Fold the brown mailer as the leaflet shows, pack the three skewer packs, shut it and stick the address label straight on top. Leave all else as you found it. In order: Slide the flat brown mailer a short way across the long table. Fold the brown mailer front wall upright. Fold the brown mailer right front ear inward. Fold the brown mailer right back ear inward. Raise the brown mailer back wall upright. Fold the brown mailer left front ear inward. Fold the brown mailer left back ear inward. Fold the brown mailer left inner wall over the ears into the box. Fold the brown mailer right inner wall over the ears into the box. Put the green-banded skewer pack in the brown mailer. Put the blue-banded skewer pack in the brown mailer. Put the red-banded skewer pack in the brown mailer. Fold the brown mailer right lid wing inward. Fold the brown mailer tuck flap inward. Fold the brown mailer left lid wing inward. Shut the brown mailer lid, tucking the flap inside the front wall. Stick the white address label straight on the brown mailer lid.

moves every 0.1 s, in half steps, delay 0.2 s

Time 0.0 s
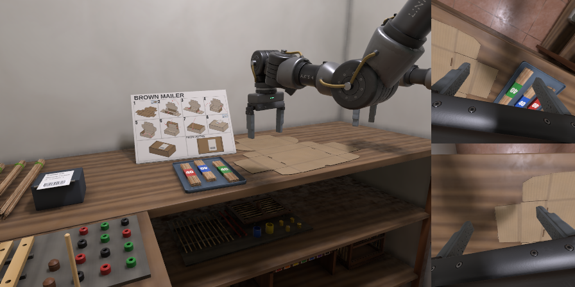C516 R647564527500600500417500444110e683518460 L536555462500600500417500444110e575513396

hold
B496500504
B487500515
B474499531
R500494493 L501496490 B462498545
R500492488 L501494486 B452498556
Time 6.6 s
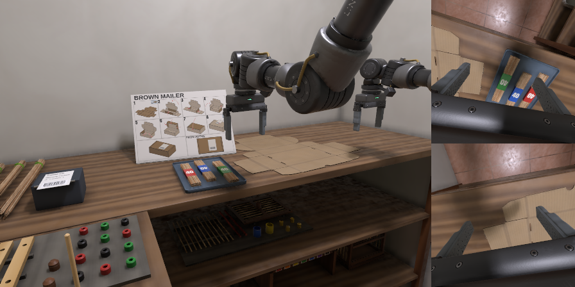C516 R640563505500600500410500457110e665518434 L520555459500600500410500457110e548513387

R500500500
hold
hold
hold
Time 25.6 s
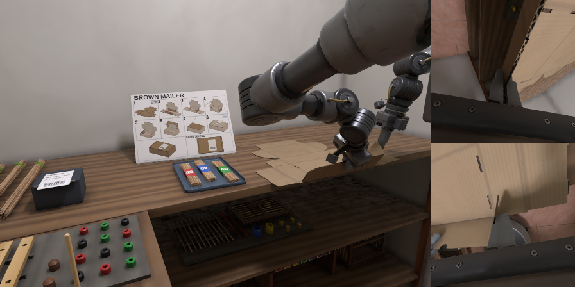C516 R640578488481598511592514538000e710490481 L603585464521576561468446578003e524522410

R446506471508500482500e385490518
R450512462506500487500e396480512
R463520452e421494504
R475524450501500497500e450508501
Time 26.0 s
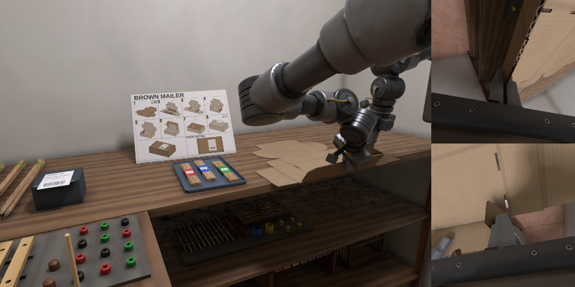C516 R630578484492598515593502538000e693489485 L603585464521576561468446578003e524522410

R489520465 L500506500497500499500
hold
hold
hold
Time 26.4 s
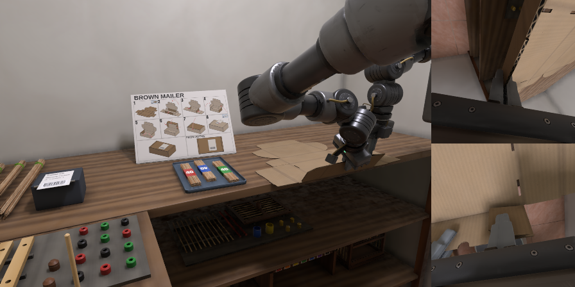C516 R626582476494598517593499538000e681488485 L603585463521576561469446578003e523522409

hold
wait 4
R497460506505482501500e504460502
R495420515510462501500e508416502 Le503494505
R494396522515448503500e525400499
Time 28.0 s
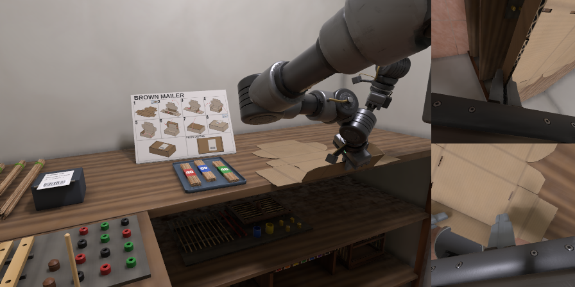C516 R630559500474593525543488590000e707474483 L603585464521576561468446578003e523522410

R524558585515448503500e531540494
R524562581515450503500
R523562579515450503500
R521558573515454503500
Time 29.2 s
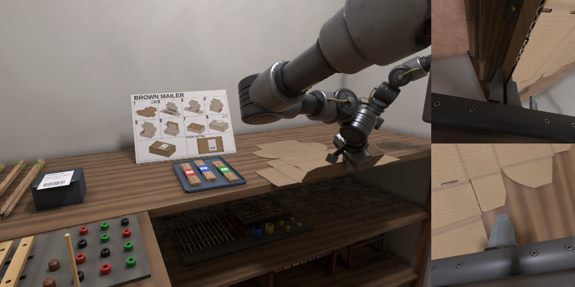C516 R640581534455587518476468592000e710489482 L603585464521576561468446578003e524522410

hold
R498508501 L500510500
R496520498 L500514500
R494530497 L500518500
R495534499 L498520501
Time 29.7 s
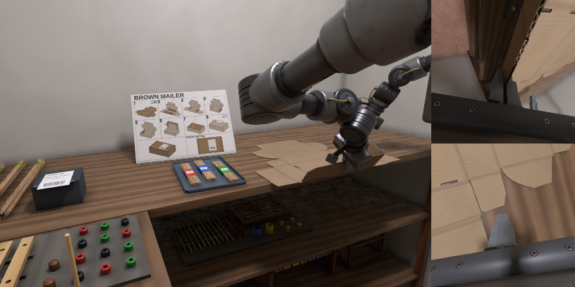C516 R640582534455587518476468592000e709490482 L603585464521576561468446578003e524522410

R495536499 L498518501
R495536499
R489524497
R483504494 L499510498
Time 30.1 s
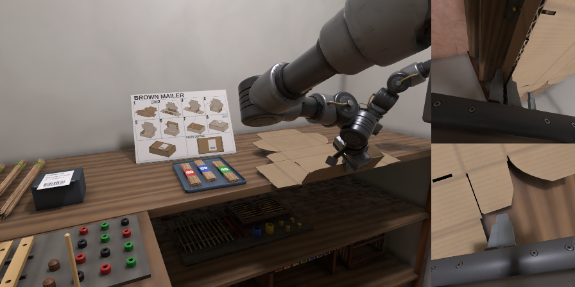C516 R639588533455587518476468592000e707494482 L603587464521576561469446578003e524523409

R478482494
R480470493
R478466494 L500508500
R473468493 L500502500
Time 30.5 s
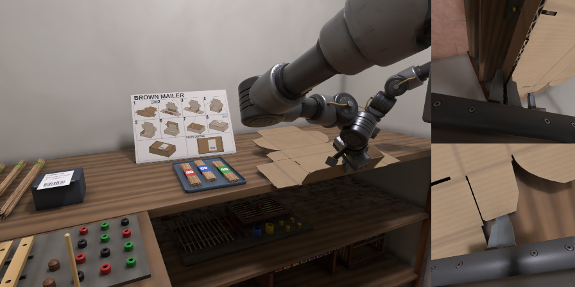C516 R636589532455587518476468592000e705494482 L603587464521576562469445578003e524523409

R466474489501500497500 L501500502
R460482486501500495500 L501498502
R451492482503500489500 L502500503
R442498480505500485500 L500500504
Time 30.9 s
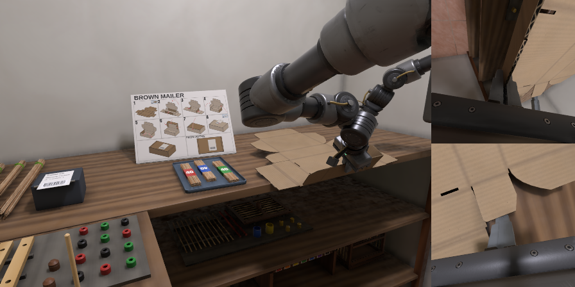C516 R631582531456588519476468592000e703490483 L603587463520576561467446578003e524523409

R439500478509500476500 L499502503
R440500477513500470500
R440508477513500467500
R441520478513500470500 L500506500
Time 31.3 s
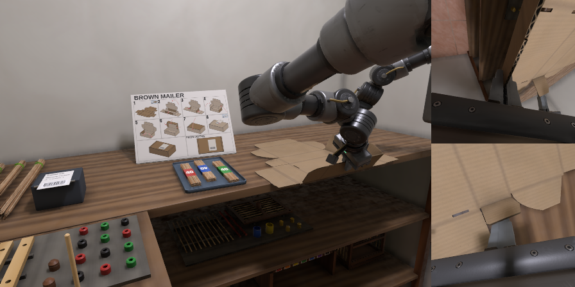C516 R622581527465591523473467590000e694488485 L603585463521576561467446578003e524522410

R450538481509500476500
R460552484506500483500
R473546490503500489500
R487526494
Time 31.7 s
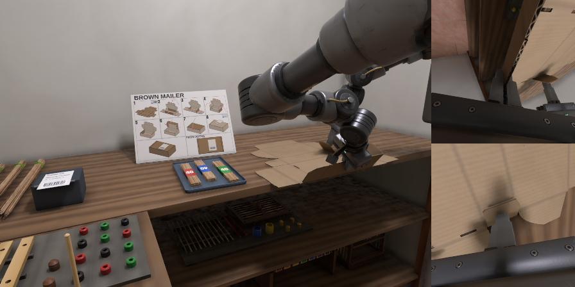C516 R610586522485594531466466587000e669490484 L603585463521576561467446578003e524522410

R492492498499498503500 L500504507492504498500
R487458494493496508500 L497500518480504493500
R483430494489494513540 L491498528471502489500
R484418496487494514540 L487496530468500488500
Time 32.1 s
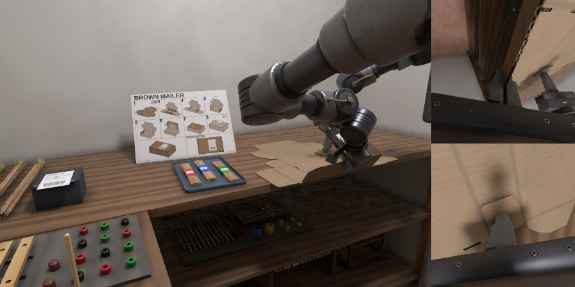C516 R607589521486594531464466587000e667490484 L603585464522578559468449579003e524521410

R491426505488494516540 L486498531468500488500
R504438523487494517540 L486498531468500488500
R517466541485494518540 L486498531468500488500
R529492557487494517540 L487498533468498488500
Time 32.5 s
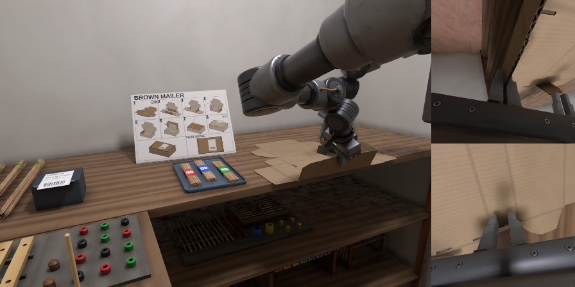C516 R605574521476594523464469588033e675482485 L600584470529586542465469589003e525515414

R537516564488494516532 L487500533469498490500
R539520568488494516500 L488500532469498490500
R530516552493496511500 L491506524476498491500
R516508528497498506500 L494514513
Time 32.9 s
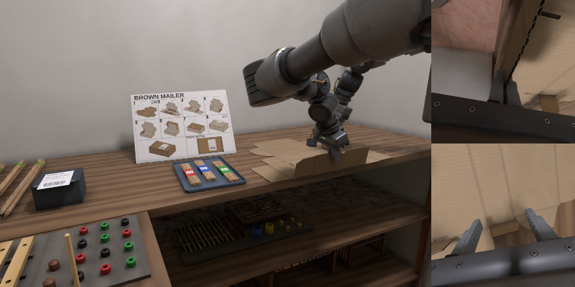C516 R611572532464593513464473589087e679485485 L598584476537590523463491593003e531511418

L496520505497500499500
L496524500
hold
hold
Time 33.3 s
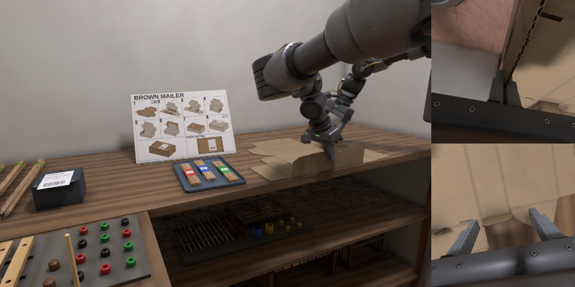C516 R614573537460591510463474589087e679487485 L597584478540590516463500593003e534510420

hold
R498504504
L497526499
hold
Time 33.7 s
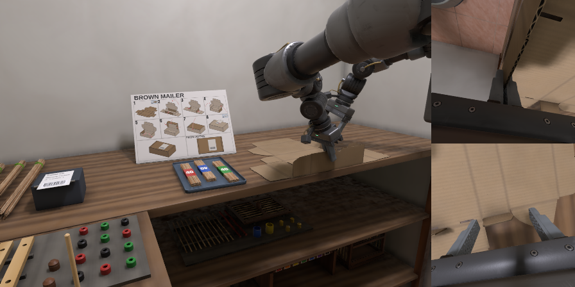C516 R614573537460591510463474589087e679487485 L597584478540590516463500593003e534510420

hold
R498504504
R494506506
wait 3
R502530503
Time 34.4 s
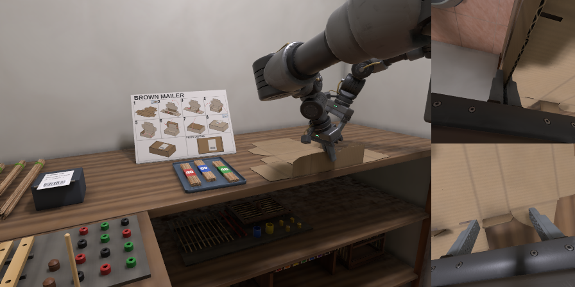C516 R613574537460591510463474589087e678487485 L597584478540590516463500593003e534510420

R504554502
R505570501
R504564500
R507542489
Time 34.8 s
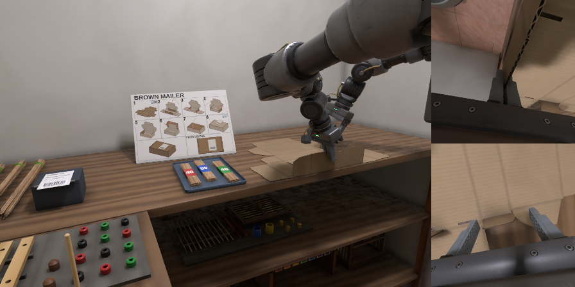C516 R614580537460591510463474589087e677492485 L597584478540590516463500593003e534510420

R511514480
R510488478497502499500
R510476481496500498500
R509472479493494492500
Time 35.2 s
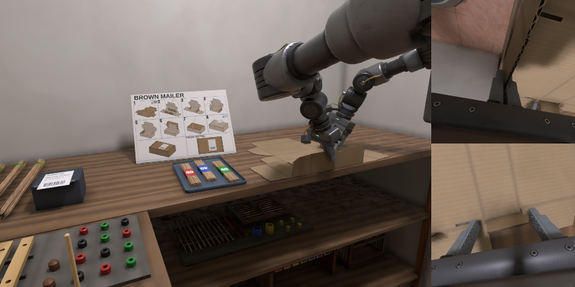C516 R615587534460591510463474589087e679495484 L597584478540590516463500593003e534510420

R513472479491488489500
R516474475491486484500
R517476474489484481500
R518478471490486478500
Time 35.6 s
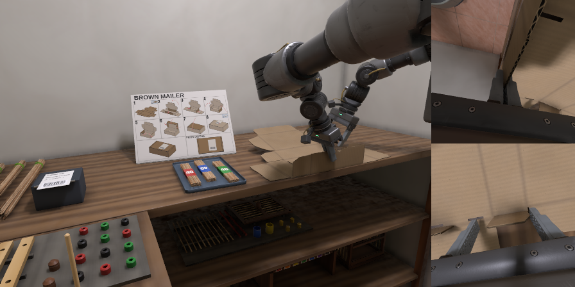C516 R617581530463593507460478589088e682489485 L597584478540590516463500593003e534510420

R517480469490488475500
R518484467492492474500
R517486465494496473493
R516494463496502477500 L497524502
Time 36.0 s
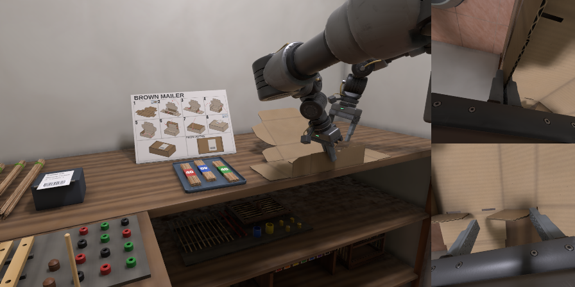C516 R621576525476597499450489586088e677482485 L597584478540590515464500593003e534510420

R513500462499508478486
R510508462500518479500
R508514461501522481488
R508520465501520486500
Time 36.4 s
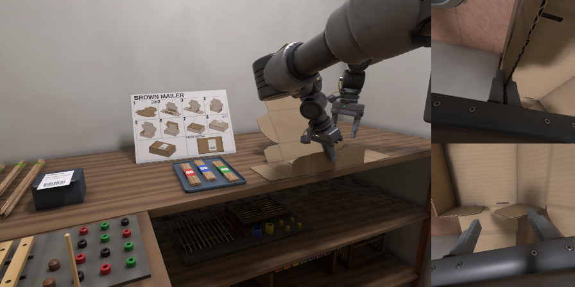C516 R624573518491600498450497586075e674478485 L597584478540590515464500593003e534510420

R506522471499514491500e496500500
R503520482498508497500e501502502 L497512502
R501516490 L497502499
R505510481 L504500484
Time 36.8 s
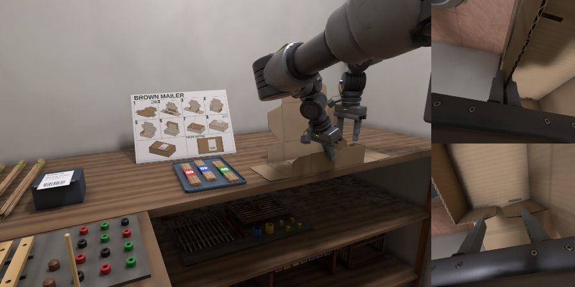C516 R625575510500600501462499592063e673477485 L597584478540590515464500593003e534510420

R511510463 L511500466498498501500e484504493
R515508450 L516500452e480506489
R517510449 L519500452
R512518465 L514500469
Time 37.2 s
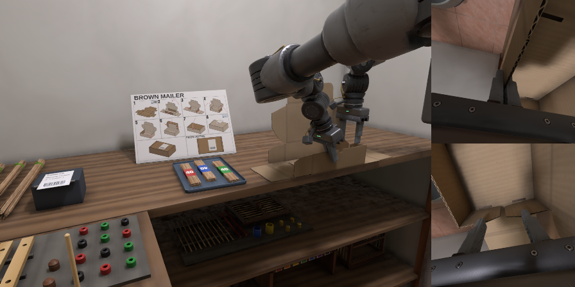C516 R626576506500600501462499593062e677477485 L598584474540590516463500593003e530511418

R507524484 L507502489
R504526495
hold
hold
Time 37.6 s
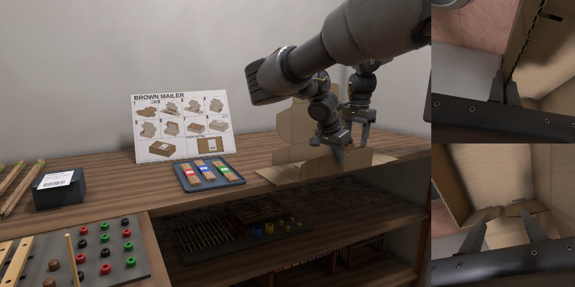C516 R628576501500600501462499593061e679477485 L600584469539591516462500593003e529512417

L501502502498500501517
hold
hold
hold
hold
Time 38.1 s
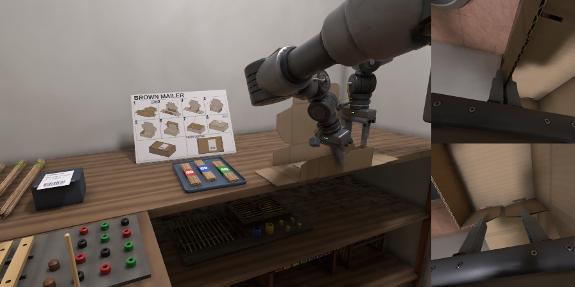C516 R627576501500600501462499593061e679477485 L601584469539591516462500593014e529512417

hold
L498498501
L486472496
L471446489
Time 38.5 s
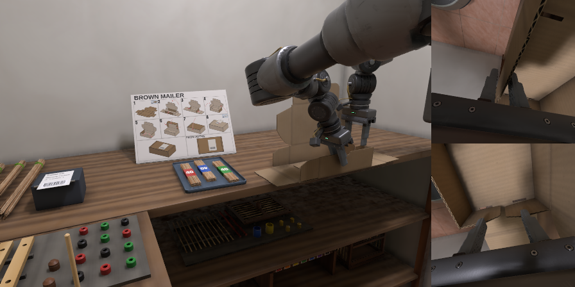C516 R627576501500600501462499593061e679477485 L601584468539591516462500593020e529512417

L455440475497500506500
L447454461492500514480
L440478449490502522500e470440501
L436502442487502530500e480434505
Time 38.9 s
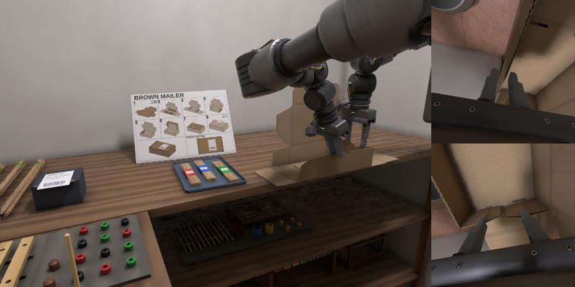C516 R627576501500600501462499593061e679477485 L594574464536592515462500593020e524507416

L433526448485500534500e498434513
L432546458485500534500e515446519
L433560472485500534500e528458521
L434560485486500531500e535478521
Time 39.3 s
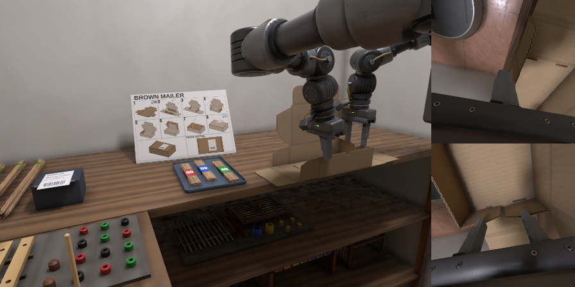C516 R627576501500600501462499593061e679477485 L580577453515599506463500593000e521493418

R503526498499500498500 L444540514490500519500
L455518542
L473504562
L488502567
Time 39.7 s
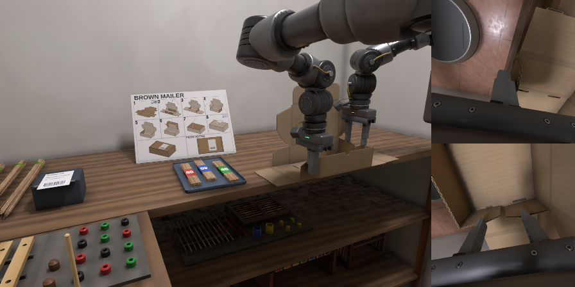C516 R627576501500600501462499593061e678477485 L569585453501600499463501593000e525490421

L508502567501500502500
L525502564
L542502557
L552502546
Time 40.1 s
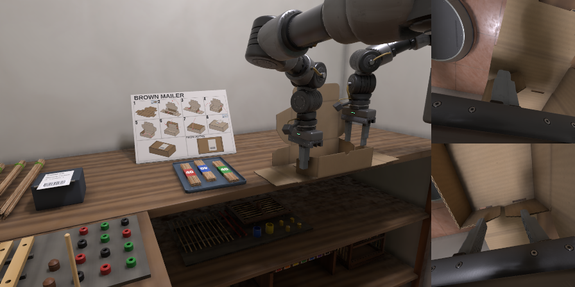C516 R627576501500600501463499593061e678477485 L568585464500600500463500593000e531490423

L560502528
L565502513
L565502493
L556502481
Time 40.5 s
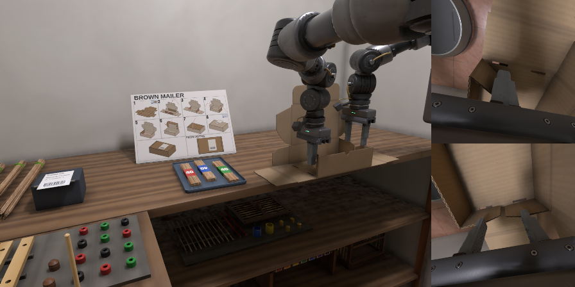C516 R627576501500600501463499593061e678477485 L578585472500600500463500593000e544491427

L534502483
hold
hold
hold
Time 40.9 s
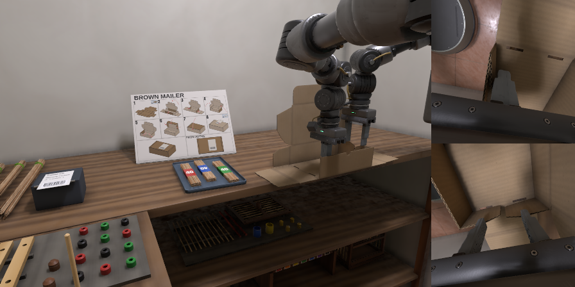C516 R627576500500600501462499592061e678477485 L588585469500600500463500593000e550492428

L499468510e499464503
L493434516501500497500e489432504
L474426515508498491500e441432495
L452444509517496481500
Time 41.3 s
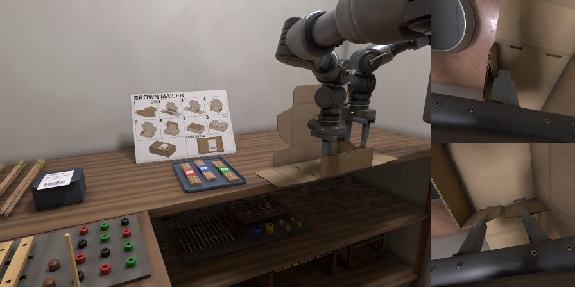C516 R627576500500600501462499592061e678477485 L588581470500600500463500593000e550490429

L426472504528494468500
L408492497536494458500
L401504493543492454500
L401504493543492454500
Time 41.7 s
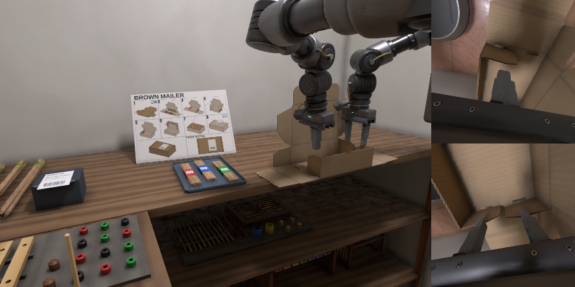C516 R627576500500600501462499593061e678477485 L575571470519597518459491591000e520484419

R506524499 L405506504540492458500
L414506522535492464500
L431510549524492477500
L450514573513494490500
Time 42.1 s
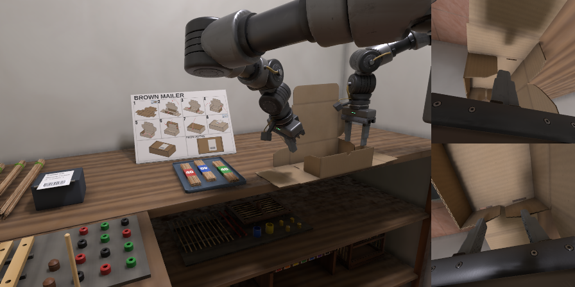C516 R627576500500600501462499593061e679477485 L556571470542579544450480584000e492497393

L463516588508496498500
L470518591506496499500
L476524586504496500500
L486528580504496500500
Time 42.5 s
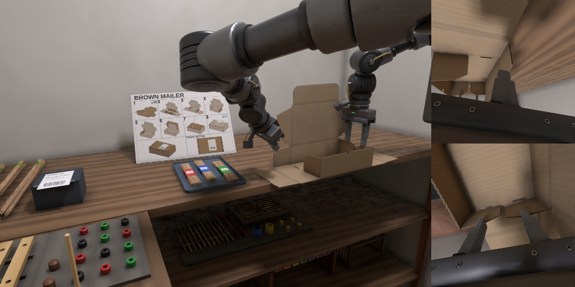C516 R627576500500600501462499593061e678477485 L548573483544574551446476581000e493501393

L509536564
L529542539503498501500
L531532498506494503500
L522516462510490506500e467516463
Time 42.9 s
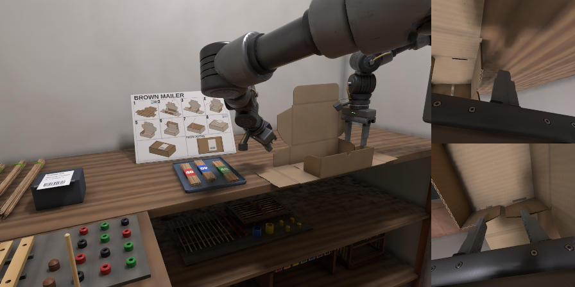C516 R627576500500600501462499593061e679477485 L547579497544572554445474579000e503505402

L521504444510488510500
L532502447509488516500
L544502456506490522500
L554504466500492528500
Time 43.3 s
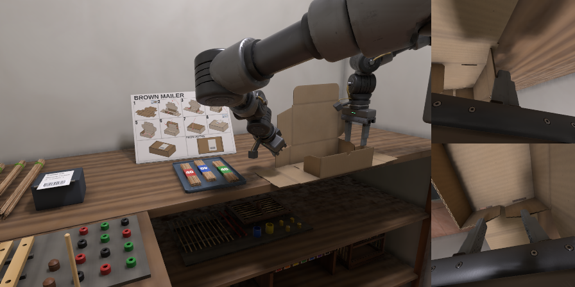C516 R627576500500600501462499593061e679477485 L553581488535570562441465573000e499509396

L560506479493494536500
L562506492487496542500
L563504505486500547500
L560502516486500547500
